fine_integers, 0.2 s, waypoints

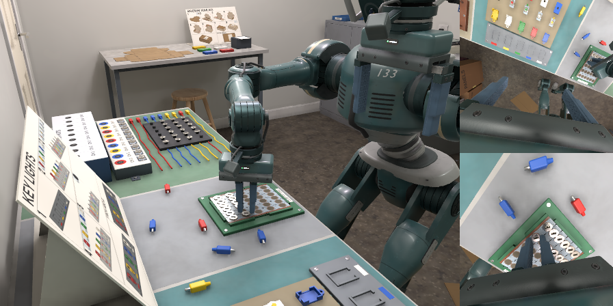R 526 44 33, 1 -1 -100, 76 -66 1, 15. L 456 323 307, 0 0 -100, 0 -100 0, 110. Base. Camera 950 663 501, -48 -77 -41, -84 54 -3
52614,4404,3342,28471,12994,20,1488,45589,32261,30738,31414,-4,3,11000,0,0,0

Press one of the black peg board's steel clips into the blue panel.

52615,4393,3319,28464,13004,7,1135,45595,32261,30715,31414,-3,3,11000,-13,1,0
